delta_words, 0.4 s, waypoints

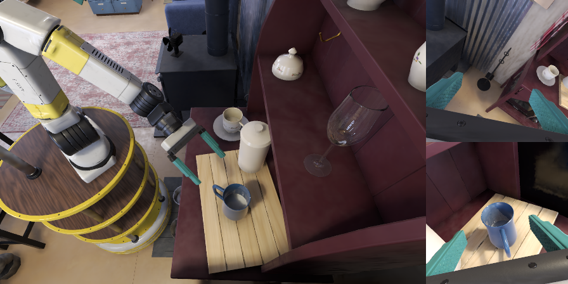R -28 540 294, 65 54 -53, -63 0 -78, 102. L -533 323 944, 76 64 11, 32 -22 -92, 110. Camera 751, -3 82 58, 100 3 0

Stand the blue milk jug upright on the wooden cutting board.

R left 1 up 1 tipaway 0 L right 0 tipaway 0
